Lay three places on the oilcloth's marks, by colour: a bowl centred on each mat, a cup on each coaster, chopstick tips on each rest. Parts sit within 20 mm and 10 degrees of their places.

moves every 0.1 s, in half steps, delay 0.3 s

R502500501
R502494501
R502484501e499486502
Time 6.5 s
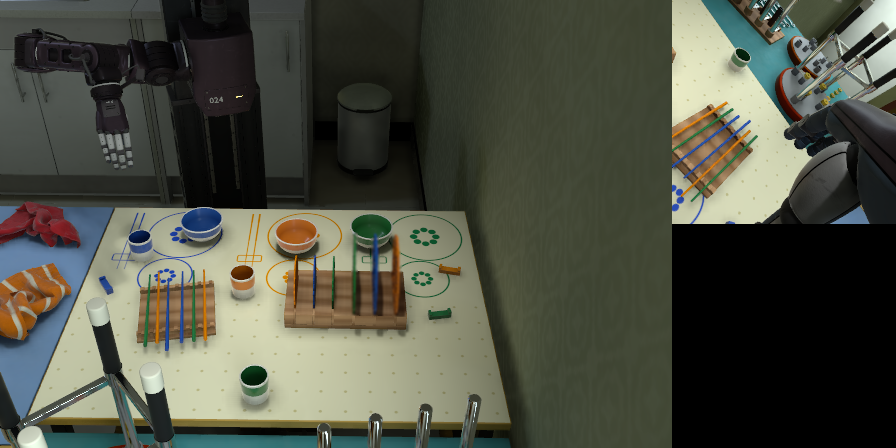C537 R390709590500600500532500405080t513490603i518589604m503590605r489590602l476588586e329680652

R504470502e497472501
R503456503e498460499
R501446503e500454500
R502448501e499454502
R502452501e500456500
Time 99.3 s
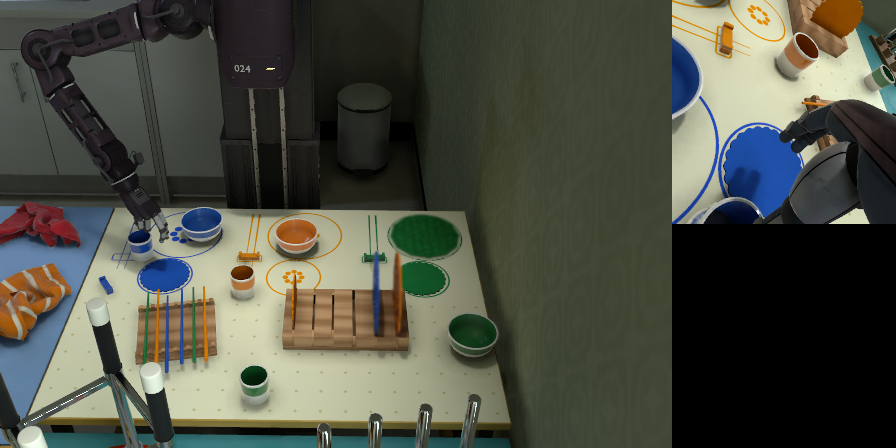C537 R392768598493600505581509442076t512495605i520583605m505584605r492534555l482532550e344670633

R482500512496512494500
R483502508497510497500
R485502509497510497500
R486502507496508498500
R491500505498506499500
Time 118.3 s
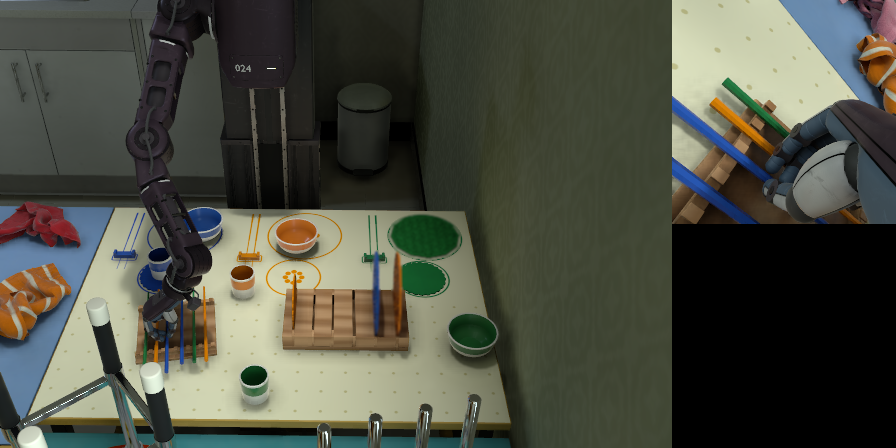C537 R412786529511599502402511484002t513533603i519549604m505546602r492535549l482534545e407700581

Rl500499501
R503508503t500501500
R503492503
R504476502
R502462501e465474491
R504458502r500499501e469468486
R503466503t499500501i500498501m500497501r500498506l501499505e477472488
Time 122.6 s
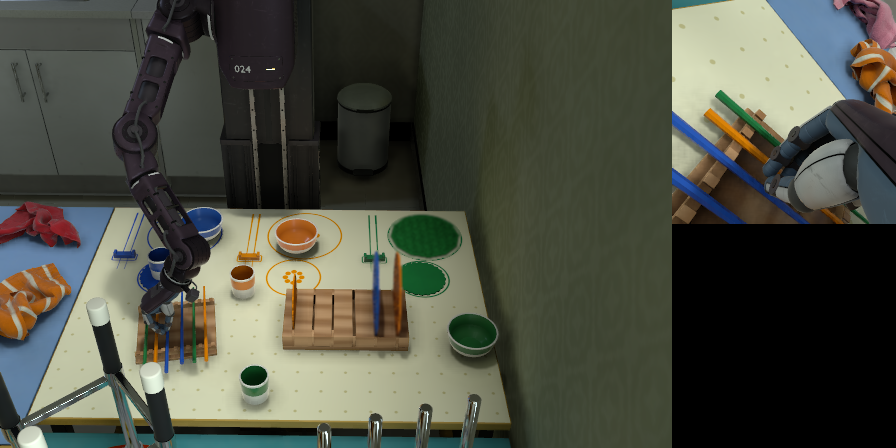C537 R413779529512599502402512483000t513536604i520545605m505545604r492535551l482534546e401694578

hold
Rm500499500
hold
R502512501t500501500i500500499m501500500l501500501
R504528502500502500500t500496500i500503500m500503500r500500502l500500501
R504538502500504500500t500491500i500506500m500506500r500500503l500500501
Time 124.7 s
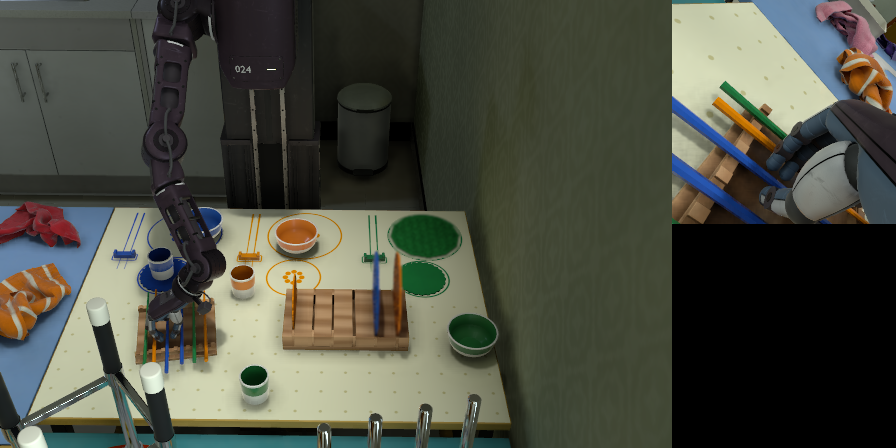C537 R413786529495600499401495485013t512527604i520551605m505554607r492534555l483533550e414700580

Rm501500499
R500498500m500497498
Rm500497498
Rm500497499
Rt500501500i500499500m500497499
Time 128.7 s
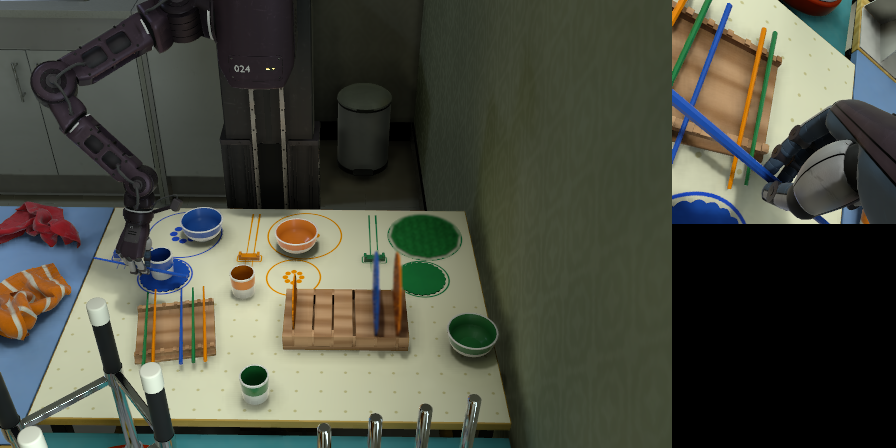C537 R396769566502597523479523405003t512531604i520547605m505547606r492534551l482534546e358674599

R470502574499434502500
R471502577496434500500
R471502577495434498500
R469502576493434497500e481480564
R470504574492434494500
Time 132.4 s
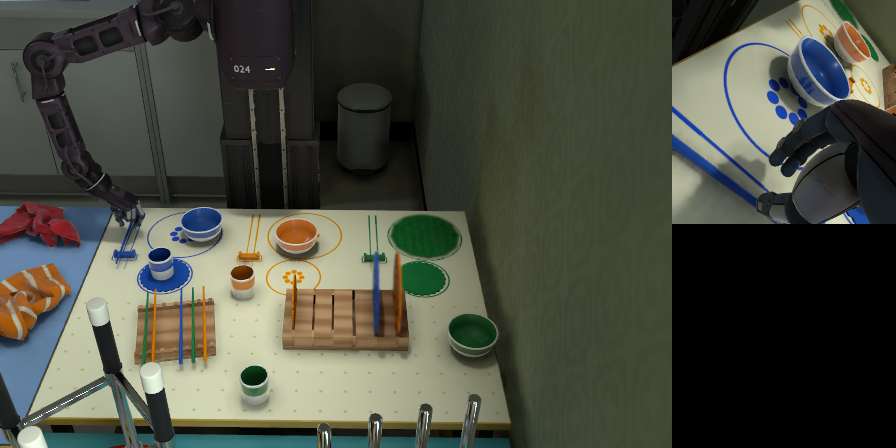C537 R374780623497600495600503498021t512522605i519556605m505557606r492534553l482533548e345672631

R594468480509552515500
R616474475512562518500e511550490
R624486472512568516500e524584471
R621498474515568515500e539608456
R605512474514560513500e554612452
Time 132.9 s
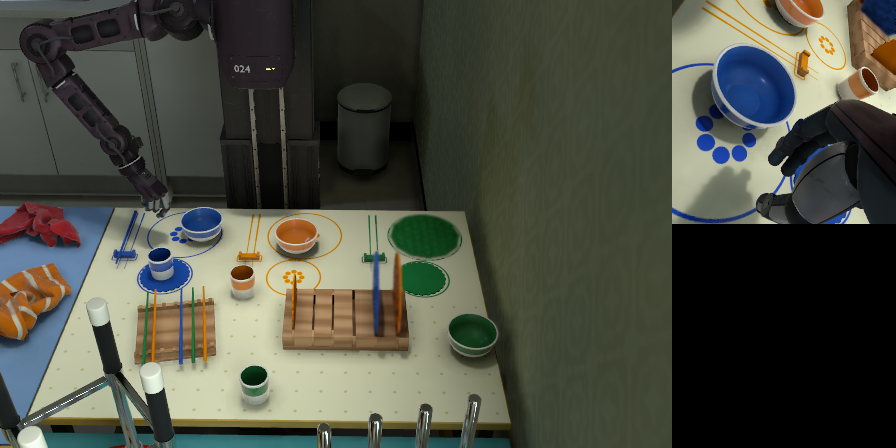C537 R394769619483598505589517457022t512522605i520556605m505557606r491534555l482533550e343666637

R585524481513550510500e559598460
R561526485509538509500e550574472
R536520492507524505500
R517512496504512502500
R505504498500504500500
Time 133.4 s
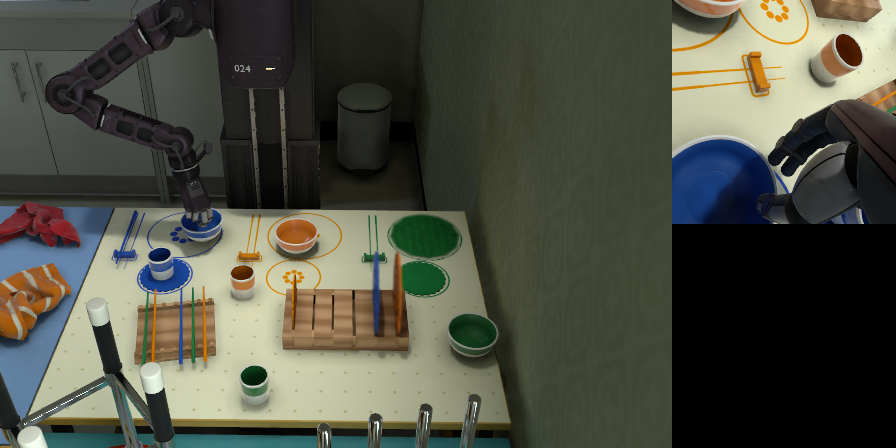C537 R421771614481594528552533422022t512522605i520556605m505557606r491534555l482533550e354692626

R503500499
hold
R503502499
R500514500
R502530501500502500500
R503538499
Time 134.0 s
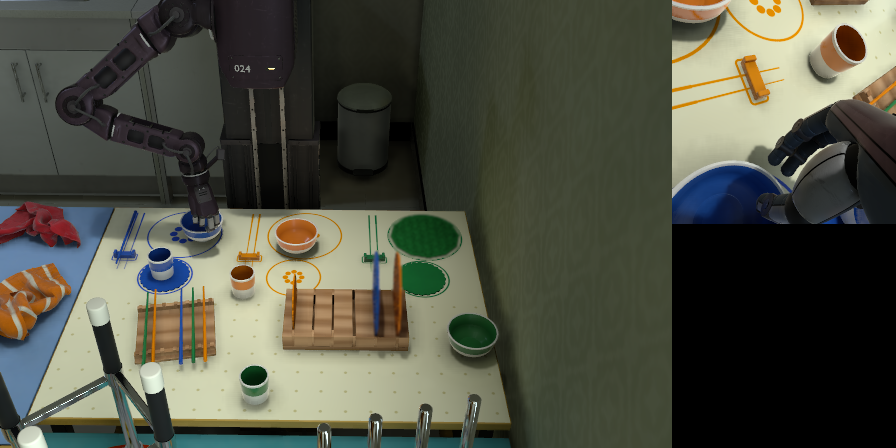C537 R425773613483593531545536418022t512522605i520556605m505557606r491534555l482533550e359699624

R503538499500502500500
R501530498
R503520499
R502510501
hold
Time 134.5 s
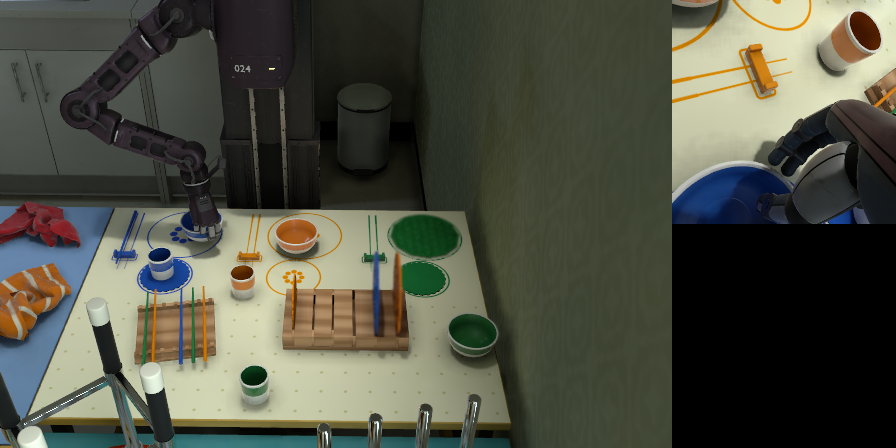C537 R425780613483593531544536418022t512522605i520556605m505557606r491534555l482533550e361701625

hold
hold
Rt500506500i500495500m500494500
R501500498500498500500
Rt500506500i500495500m500494500
R502500501500498500500t500505500i500495500m500494500
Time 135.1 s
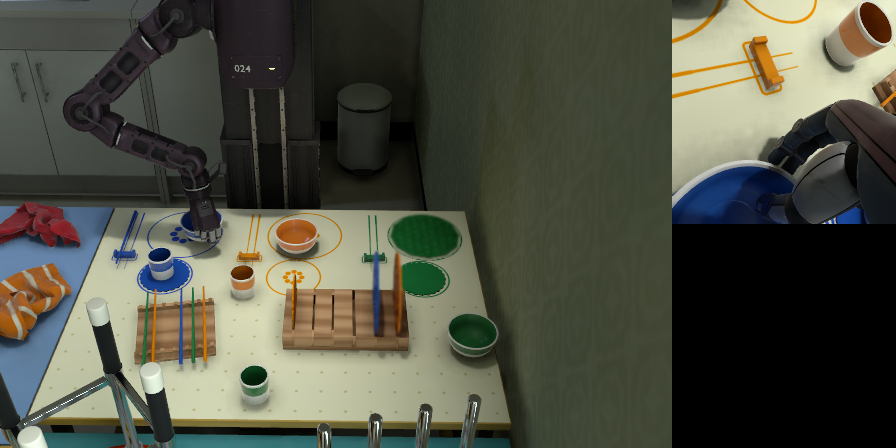C537 R425783613483593531544536418022t512522605i520556605m505557606r491534555l482533550e362703625

R502500501t500505500i500495500m500494500
Rt500505500i500494500m500494500
Rt500506500i499494500m500494499
Rt500503499i499497499m500497498
Rt502519492i498493496m499491494r500500499l501500499
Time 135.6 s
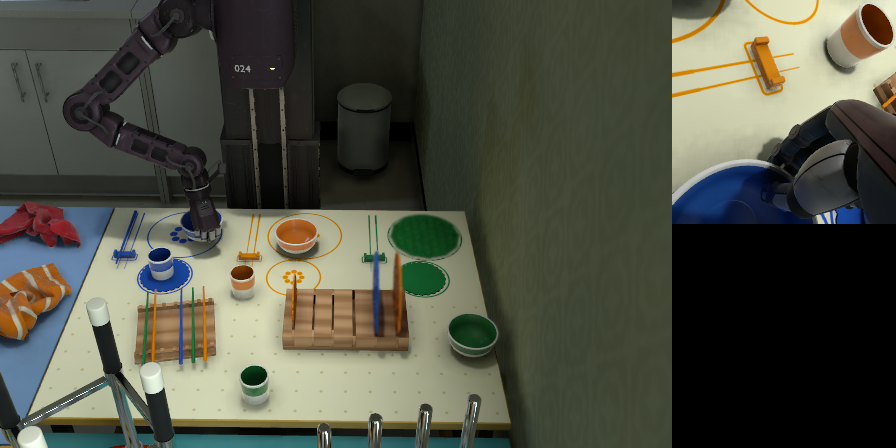C537 R425783613483593531546536418004t512531605i520548606m505547606r491534555l482533550e362702625

Rt505534480i496486492m498484489r500500498l501500498
Rt508541470i495481488m498479485
R503496499t506537474i494483491m498480487r500500498l501500498
R503484499t505531482i494488494m498483490r500500498l501500498
R503470499t505529483i496488494m498484490r500500498
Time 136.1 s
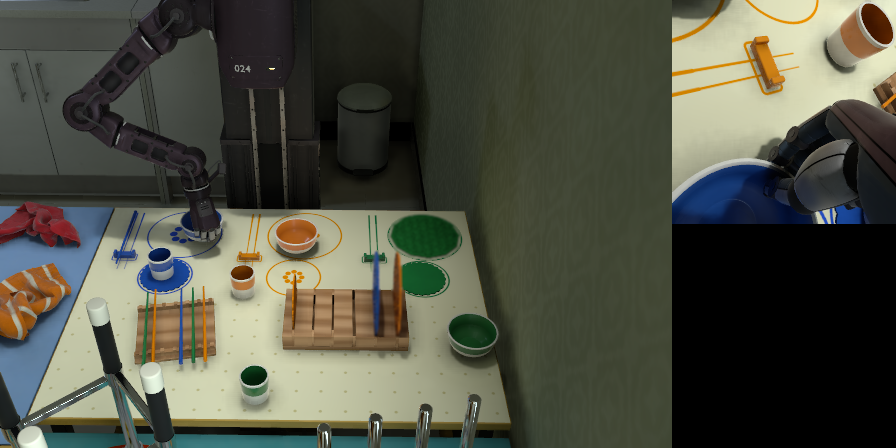C537 R425783613483593531546536418000t513534604i523543604m506545605r491534554l482533548e362702625

R502462501i497486493r500500498l500500498
R502460501r500500498l500500498
R503468499t505533479i495485492m498482489r500500498
R503478499t506536476i497482491m498481488r500501498l500501498
R501488498t507539472i496480489m498479486r500501498
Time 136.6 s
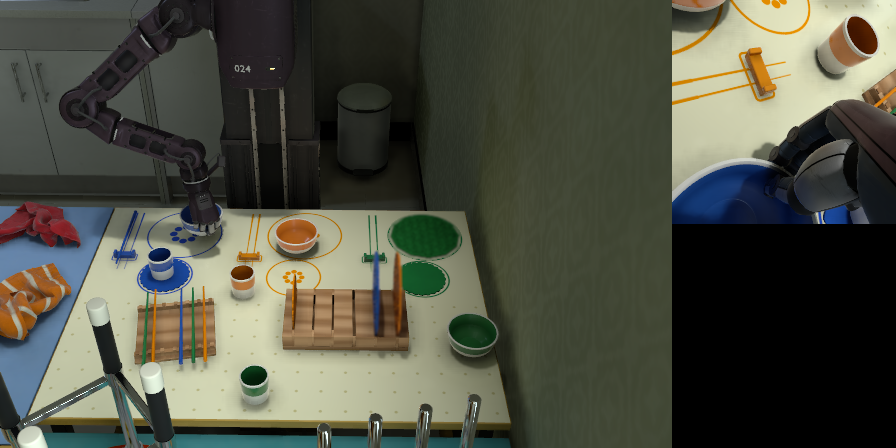C537 R425777613483594531546535418000t513534604i520544605m506545605r491534551l482533546e360701625

Re500496491
Rr500501499l500501499
Rr500501499
R499494497
R484476482500504500500
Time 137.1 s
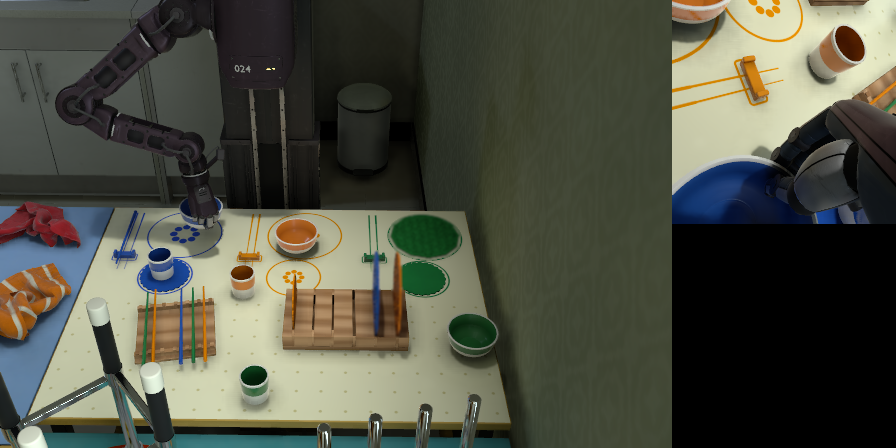C537 R425773613483594531546535418000t512535604i520544605m505545605r492535548l482534543e359699625

R464458462500512500500
R444452443500516500500
R431456428500520500500
R422470420500520500500
R415482415500522500500
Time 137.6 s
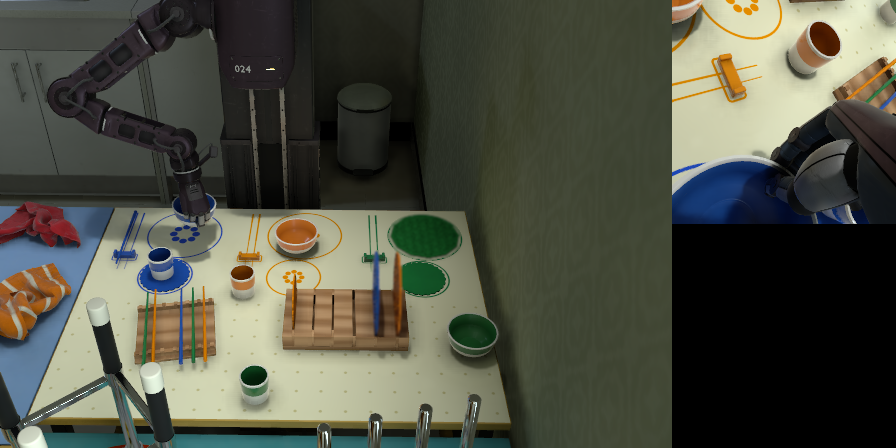C537 R420767608485594532541535416000t512535604i520544605m505545605r492536547l482535543e355694624

R411492410498522499500
R411496408498520499500
R410498408498520499500
R411500410497522501500
R413510414497522501500
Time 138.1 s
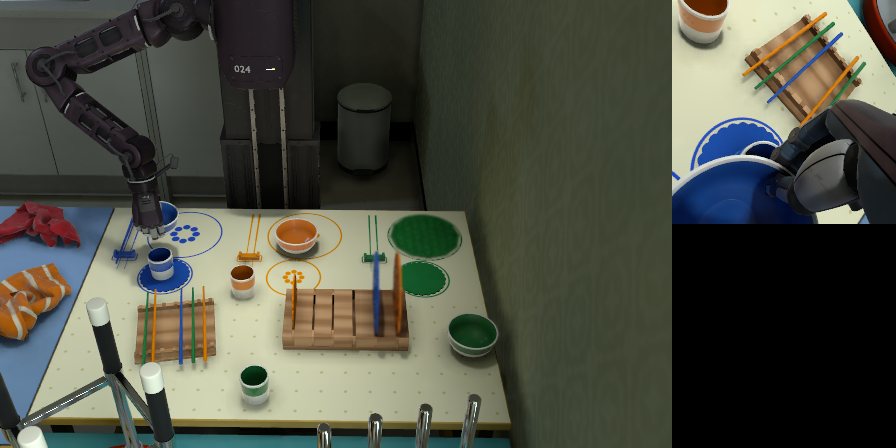C537 R398762586492594533525534409000t512535604i520544605m505545605r492536547l482535543e348678625

R420522419498520499500
R429540427498520499500e520520461
R441556441499518502500
R458564457499512502500
R474564475499508502500
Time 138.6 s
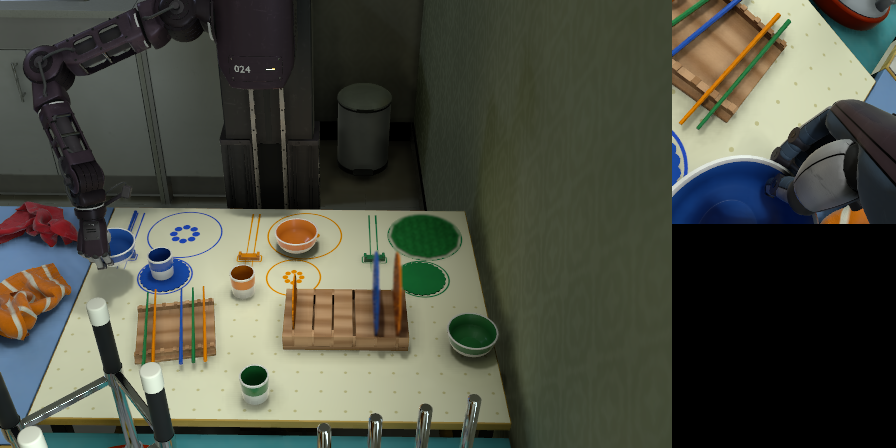C537 R375765563500594533508533406000t512535604i520544605m505545605r492536547l482535543e348676621

R489552491
R500538500
R503524503
R504512502
hold
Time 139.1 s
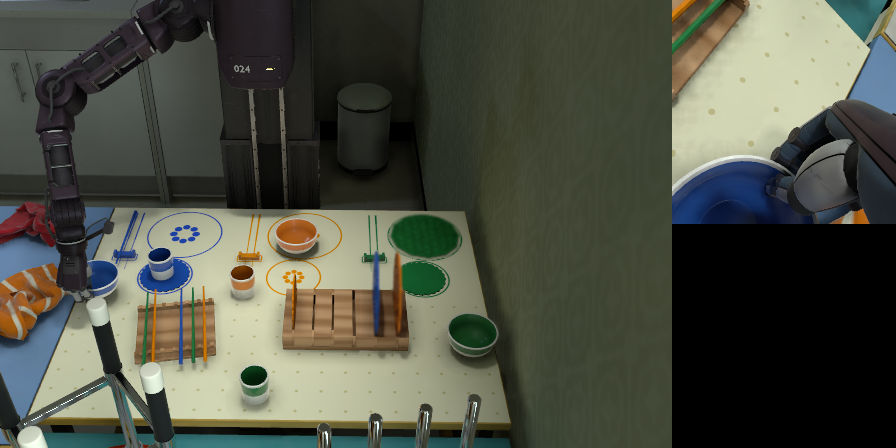C537 R366781555502595532499532405000t512535604i520544605m505545605r492536547l482535543e355685612

hold
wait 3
R503498503
hold
R503498503
hold
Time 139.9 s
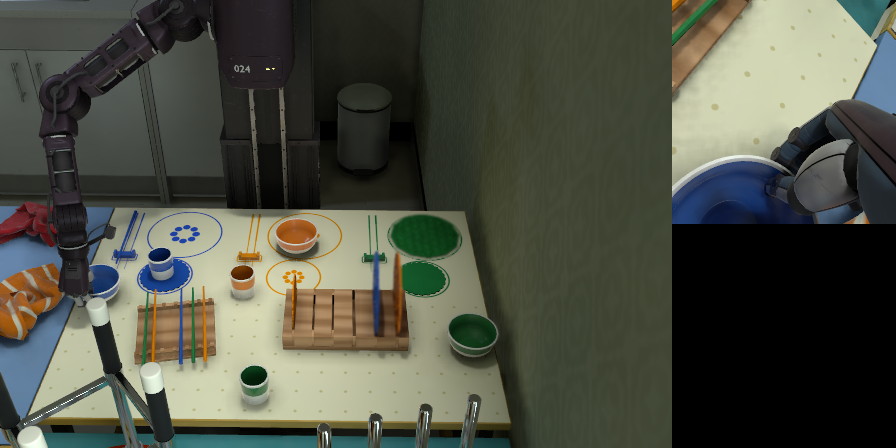C537 R366783555502595532499532405000t512535604i520544605m505545605r492536547l482535543e357688611

hold
Rt504531481i496485492m499484490
Rt501512495i499495498m500494497
R502496501t500499500i499501500m500501500
R502492501t500497500i500504500m500503500
R504480502500502500500t500496500i500505500m500505500
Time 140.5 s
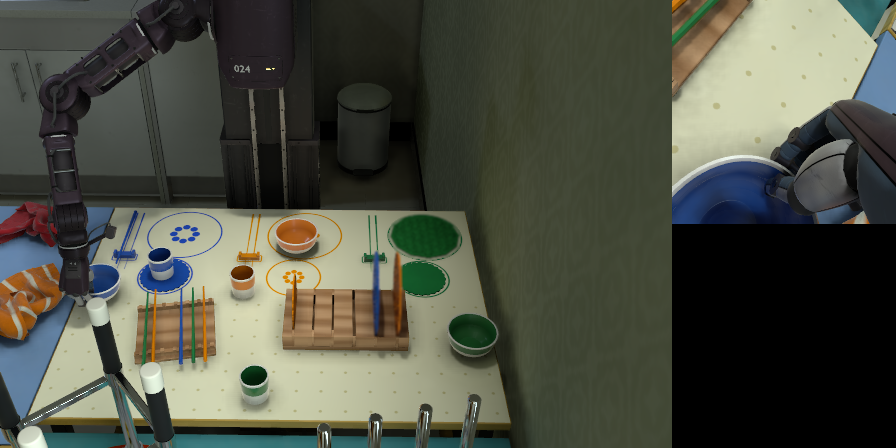C537 R366783555502595532499532405000t512535604i520544605m505545605r492536547l482535543e357688611

R508468501500504500500t500489500i500512500m500511500r500500501l500500502
R521458498502514501500m500510499r500499505l500499503
R538454493504528502500t501494500i500505500l501498505
R558464486504544502500m500501500r500499502l500499503
R571478483503558503500r500500502l500500503
